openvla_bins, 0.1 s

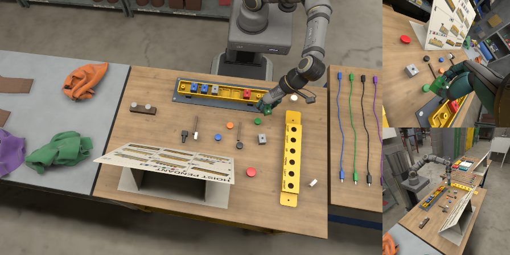R 278 -71 1000, 6 38 92, -97 25 -4, 20, tips 13 23 104, 20 55 105, 6 56 105. Base. Camera 1035, -7 -38 -92

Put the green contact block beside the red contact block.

128 130 134 128 128 128 18 128 128 128 128 128 128 128 128 128 128 128 128
